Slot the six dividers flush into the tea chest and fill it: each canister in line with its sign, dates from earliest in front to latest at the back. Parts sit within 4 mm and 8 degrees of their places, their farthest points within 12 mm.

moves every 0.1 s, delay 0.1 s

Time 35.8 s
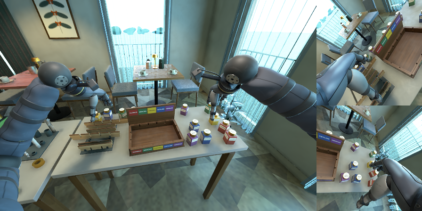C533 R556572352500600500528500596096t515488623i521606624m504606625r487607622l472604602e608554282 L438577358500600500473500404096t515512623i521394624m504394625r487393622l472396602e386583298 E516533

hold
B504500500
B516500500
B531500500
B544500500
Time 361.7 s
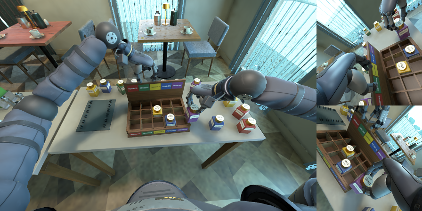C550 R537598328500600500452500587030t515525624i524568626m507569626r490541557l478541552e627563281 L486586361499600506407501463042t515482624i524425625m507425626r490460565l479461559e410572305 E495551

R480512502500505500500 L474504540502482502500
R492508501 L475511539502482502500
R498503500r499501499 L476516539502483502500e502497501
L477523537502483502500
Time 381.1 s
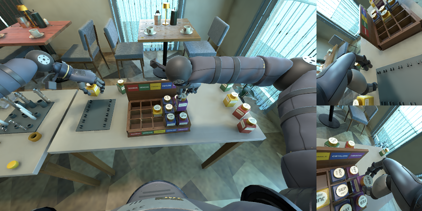C550 R528598343501600500564500577029t514525624i524569625m506569625r490543556l478542551e592550315 L417606363494599512409500458043t515482625i524424625m506424625r490460566l479461560e373556275 E495551

R500501500 L466504539501485501500
L468505540500485500500
L473505539500485500500
R500499500 L479505536500485501500
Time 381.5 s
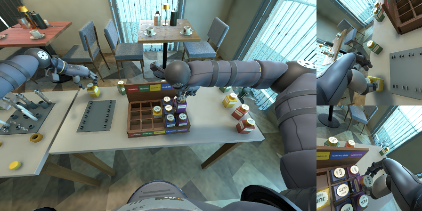C550 R528600343500600500564500577029t514525624i524569625m506569625r490543556l478542551e592552315 L403610380492599510421500439043t515482625i524424625m506424625r490460566l479461560e380558285 E495551

L488503524501488501500
L495502512501491501500
L499501504
hold
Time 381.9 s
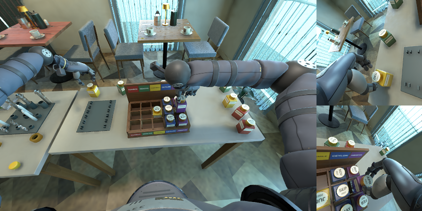C550 R528600343500600500564500577029t514525624i524569625m506569625r490543556l478542551e592551315 L399611387490599509430500429043t515482625i524424625m506424625r490460566l479461560e384558289 E495551

L501500501501500500500
hold
hold
R500508500e500497500 L500507499
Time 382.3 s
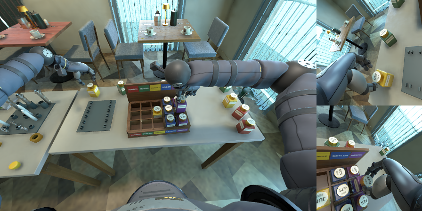C550 R528600343500600500564500577029t514525624i524569625m506569625r490543556l478542551e592551315 L399611387490599510430500429043t515482625i524424625m506424625r490460566l479461560e384558289 E495551

R500516501e499494500 L500514499
R500517501500501499500e497492501 L500517500e502508501
R500516501m501494498e496492502 L500516501t500495500i500504500m500504500
R500520500e497493501 L500510501500500500500m500505500
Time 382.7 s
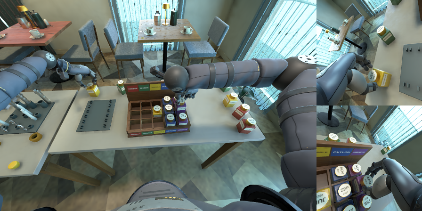C550 R528607344501600500564500577029t514525624i524569625m506569625r490543556l478542551e591549316 L399618387490599510430500429041t515481625i524425625m506425625r490460566l479461560e385562289 E495551

R501524499e498497501 L501507499t500495500i500504500
R501519500e498502501 L500501499t500495500i500504500m500505500
R500513501e499504501 Lt500495500i500504500m500505500
R500509499e499504501 Lt499500500i500504500m499500500
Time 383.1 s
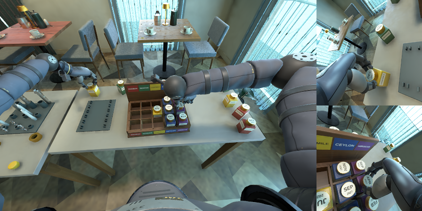C550 R528615344501600500564500576029t514524624i524568625m507569625r490543556l478542551e589548316 L399618387490599510430500429032t515476625i524430625m506430626r490460566l479461560e385562289 E495551

R500504499t500509498i499495499m499496499 Lt500497499i500499500m500501499
R499501499t500503500i500498500m500499500 Lt500492498i499501500m500503499r500500499l500500499
R499498499t500499500i500501500m500501500 Lt501487497i499503499m500505498r500500497l500500497
R499490499t500498500i500502500m501502500 Lt501487497i499505499m500506498l501500497
